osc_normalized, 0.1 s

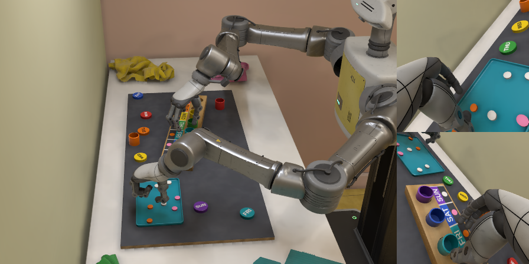R 663 12 85, 0 0 -100, 92 40 0, 45, tips 13 20 134, 26 81 135, 6 81 135, -11 43 69. L 786 346 53, 5 -2 -100, -90 42 -5, 20, tips 16 -25 122, 17 -76 123, 7 -47 80, -11 -43 71. Base. Camera 748 1506 1015, -7 -84 -54, -100 8 0

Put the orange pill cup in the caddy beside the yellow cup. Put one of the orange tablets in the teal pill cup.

[0.139, -0.007, 0.000, -0.001, 0.002, 0.007, 0.13, 0.000, 0.000, 0.000, 0.000, 0.000, 0.000, 0.000, 0.000, 0.000, 0.000, 0.000, 0.000, 0.002, -0.001, 0.000, 0.000, 0.000, 0.000, 0.61, 0.000, 0.000, 0.000, 0.000, 0.000, 0.000, 0.000, 0.000, 0.000, 0.000, 0.000, 0.000, 0.000, 0.000, 0.000]
